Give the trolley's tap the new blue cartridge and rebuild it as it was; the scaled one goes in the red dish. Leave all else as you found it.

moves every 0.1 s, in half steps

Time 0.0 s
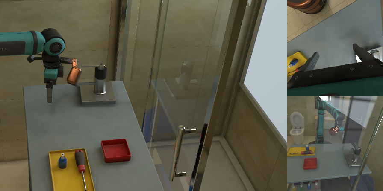C535 R437775636500600500499500600110

R498498498
E509490
E530465
E560431
E588399
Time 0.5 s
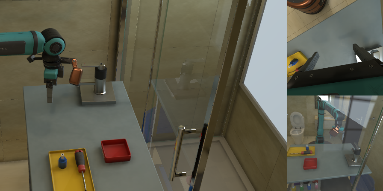C535 R437775636500600500499500600110

E607377
E611373
R498496498 E599386
E573416
hold
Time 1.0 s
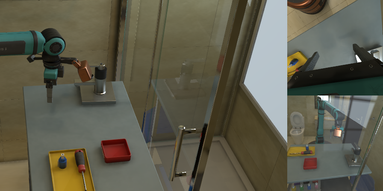C535 R437775636500600500499500600110

hold
hold
hold
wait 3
E500507
E500528
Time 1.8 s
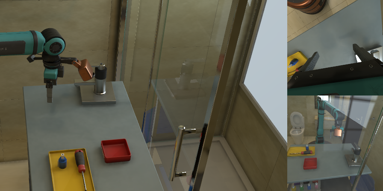C535 R437775636500600500499500600110

E500560
E500594
E500620
E500632
E500628
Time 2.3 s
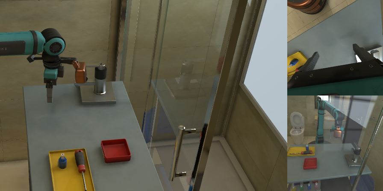C535 R437775636500600500499500600110

E500608
E500574
hold
hold
hold
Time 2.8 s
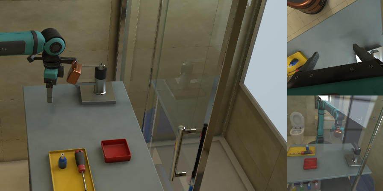C535 R437775636500600500499500600110

hold
hold
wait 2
B504501500
B514503500
B528507500
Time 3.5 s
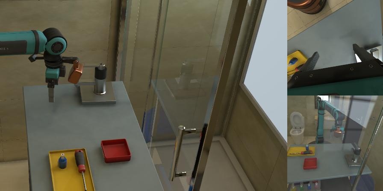C535 R440774637500600500499500600110

B541511500
B552513500
B558514500
B561515500
B560515499
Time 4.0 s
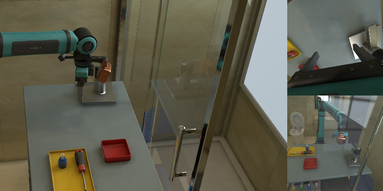C535 R469775644500600500499500600110

B555514499
B547511500
B535509500
B522505500
hold
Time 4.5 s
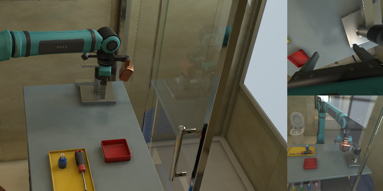C535 R488775649500600500499500600110

hold
hold
hold
hold
hold
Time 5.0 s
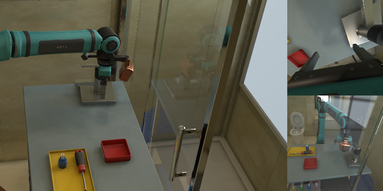C535 R487775649500600500499500600110

hold
R494504476500514492460
R488514450500528482460
R480522414496548468460
R474528387492562460460
R472534370487572455474
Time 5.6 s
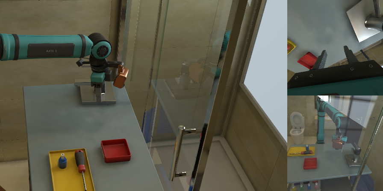C535 R485778638513599497521500598045

R469536359482578453500
R467538355476578453500
R465536353471580456500
R463536351464580461500
R460534351460580465500
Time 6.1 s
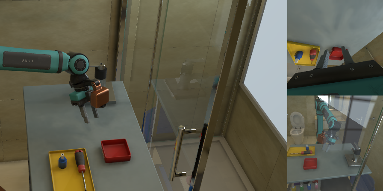C535 R479786609533588467570500571040

R456532353456578470500
R454528360456574475500
R461524383460562481500
R469516411468550488500
R481508445479530494500
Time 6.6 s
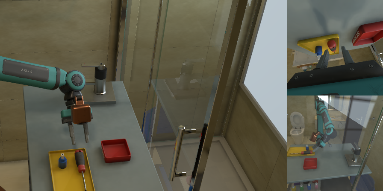C535 R471792583522569431595500530040

hold
R494498490496506499500
hold
hold
hold
hold
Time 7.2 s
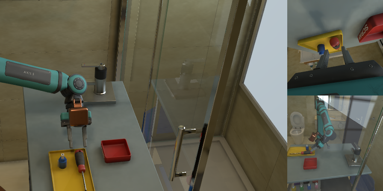C535 R470793579518566427597500523040

hold
hold
R497498497
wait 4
R501510488500500500497
R504522476500500500497
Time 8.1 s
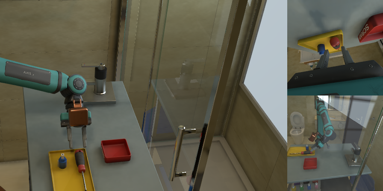C535 R470793579518566427597500523037

R507532469
R507536469
R504536474
R503532480
R501522488
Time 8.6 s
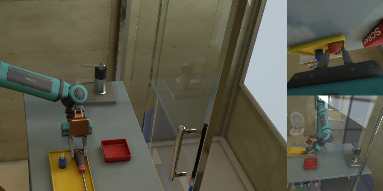C535 R471801573518566427597500523037

hold
hold
hold
hold
R498498500500500500497
hold
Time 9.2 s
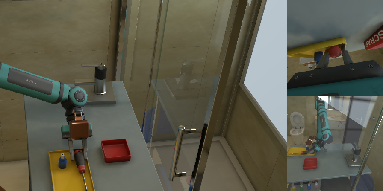C535 R471802572518566427597500523034

hold
R499498498500500500497
hold
hold
R498498500
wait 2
R497476503506500501500
R495450511517500504500
R491418527541502510500
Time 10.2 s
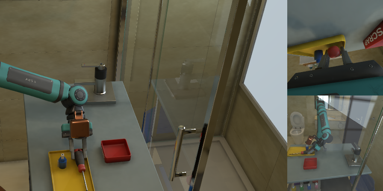C535 R471800573517568429597500523034

R488394540568502516500
R489376545590500521500
R491366539603500524500
R494374525606498522500
R498388510604500522500
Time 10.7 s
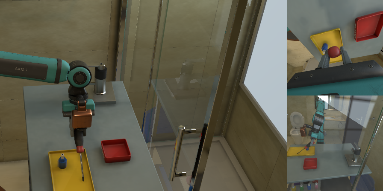C535 R469776580504598479597501523033

R501408494602500521500
R504424482598500521500
R505442477590498521497
R506456475576498518500
R505470479556500513500
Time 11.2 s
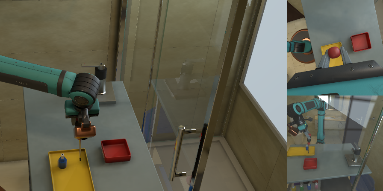C535 R470761578489589544597500523033

R501484486533500508500
R498492493516500504500
hold
R498498501
hold
hold
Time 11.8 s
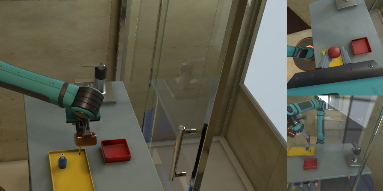C535 R470760576486581557597500523033

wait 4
R498498501
hold
hold
R495506513492500498500
R492512523486500497500
R492518523484500496500
R494518515
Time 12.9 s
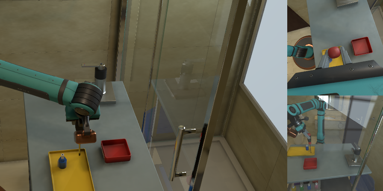C535 R470762579487584552597500523033

R497514505
hold
hold
hold
R500504498488500497500
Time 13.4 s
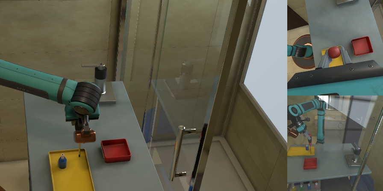C535 R470763579488585551597500523033

R502506499475500494500
R503508497463500491500
R503508497457500490500
R503506495453500489500
R504506493451500488500
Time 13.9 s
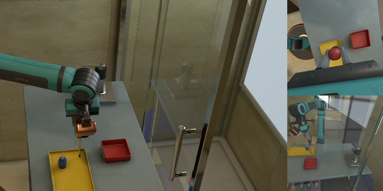C535 R471764578494596527597499523032

R504506493451500488500
R502506492455500489500
R501504494465500492500
R501502496477500494500
R500496498
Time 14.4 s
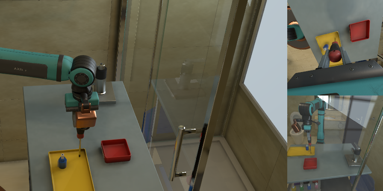C535 R471764577500600502597500524032

R499486498
R498466500498502500497
R498450500
R498456501
hold
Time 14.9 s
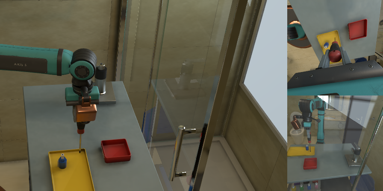C535 R471758577500600500597500523032

hold
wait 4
R498496500500498500490
R498496500500500500490
R498496500500500500490
R498498500
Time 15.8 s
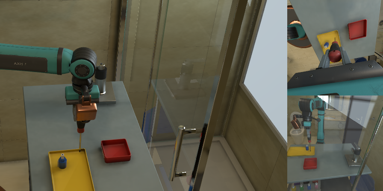C535 R471757577500600500597500523031

hold
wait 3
R500486525500504500500
R504474554500508500500
R507460594500512500500
R511450619500516500500
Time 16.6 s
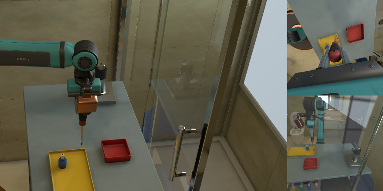C535 R472754587500600500598500518031

R512442637500518500500
R513438644500520500500
R513438647502520500500
R513438648502520500500
R513438648502520500500
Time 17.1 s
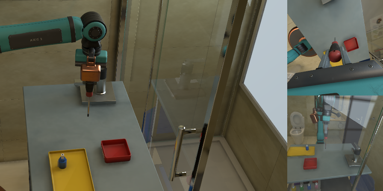C535 R476741616500600499600500504031

R513438647502520500500
R514438646502520500500
R512438646502520500500
R512438646502520500500
R512438646502520500500
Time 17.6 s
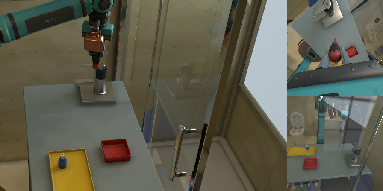C535 R479729646500600500599500490031

R513438647502520500500
R513438645502520500500
R512440642502520500500
R513448630502518500500
R509472602502514500500
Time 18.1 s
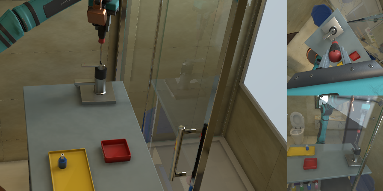C535 R482718676500600500597499476031

R506496568502510500500
R501508535
hold
hold
hold
hold
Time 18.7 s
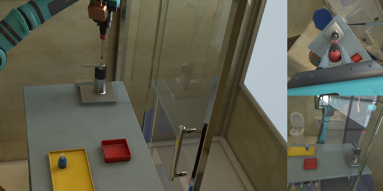C535 R482719683500600500596500473031

hold
hold
R498496494
hold
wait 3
R497508497
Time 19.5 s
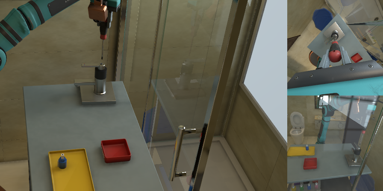C535 R482719682500600500596500473031

R496518495
R495522495
R497520497500500500500
R497512497
R498510499
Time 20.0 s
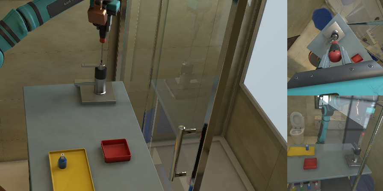C535 R482723682500600500596500473031

R498506499
R498504499500496500500
R499502498500478500500
R499502498500452500500
R500502498500416500500
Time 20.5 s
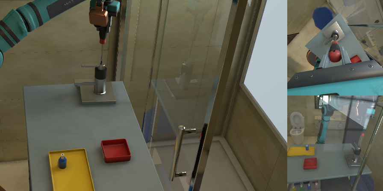C535 R482724682500600500599500483031

R500502498500386500500
R500502498500368500500
R500500498500362500500
R500500500500360500500
R500500500500356500500
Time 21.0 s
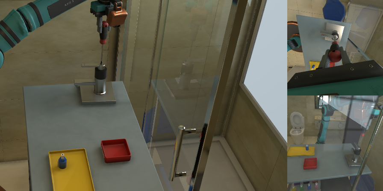C535 R483724682500600500576500565031

R499500502500354500500
R497500500500352500500
R497500499500354500500
R498500500500354500500
R496500500500354500500
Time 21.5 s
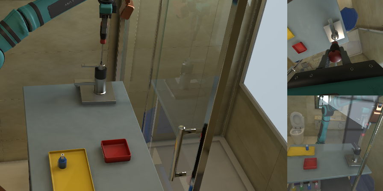C535 R483724683500600501482500598031

R496500499498352500500
R496500498500352500500
R496500499499352502500
R496500498499352501500
R495500499498352501500
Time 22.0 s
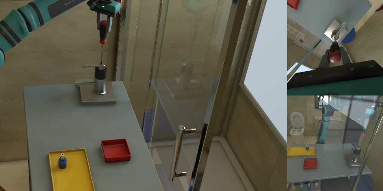C535 R483724683500600500406500533031

R494500496500354500500
R495500495500356500500
R494500496500358500500
R495500494498358499500
R496500495498358499500
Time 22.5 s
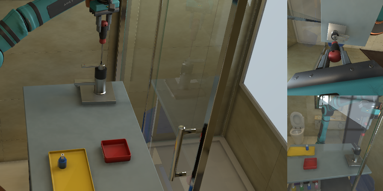C535 R482724683500600501423501436031

R497500495498360499500
R498500494498360501500
R499500494498380501500
R499500496498422501500
R498500496498462500500
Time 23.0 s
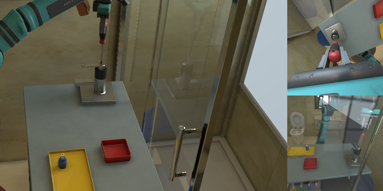C535 R482724683500600501502501400031

hold
hold
hold
R498492498
R498484498500508500500
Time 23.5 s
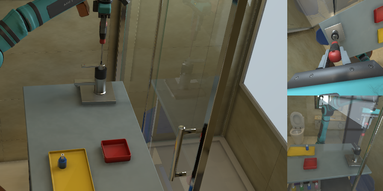C535 R482724683500600500507500400031

R498482498500546500500
R498486498500588500500
R498492500500622500500
R498496500500636500500
R498496501500640500500
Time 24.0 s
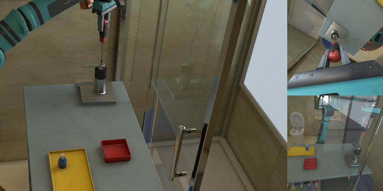C535 R482722683500600500442500419031

R499496498500640500500
R502496499500640500500
R501496498501640498500
R501496498501640498500
R500496498500640498500
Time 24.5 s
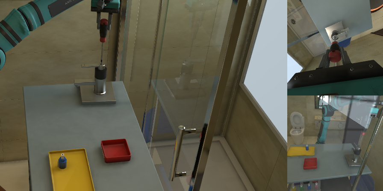C535 R482722683500600500400500505031

R500496498500640500500
R499498496500642500500
R499498496500642500500
R500498496500642500500
R499496496500640500500
